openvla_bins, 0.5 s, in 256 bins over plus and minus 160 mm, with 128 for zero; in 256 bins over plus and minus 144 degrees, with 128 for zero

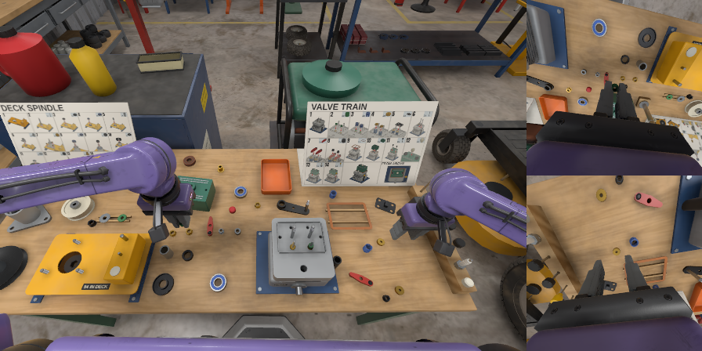R 375 154 617, 0 59 80, -100 0 0, 38. L -192 106 544, 0 59 81, -100 0 -1, 11. Base. Camera 718, 0 -60 -80

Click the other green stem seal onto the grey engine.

128 128 128 128 128 128 104 222 132 108 128 128 128 1 128 128 128
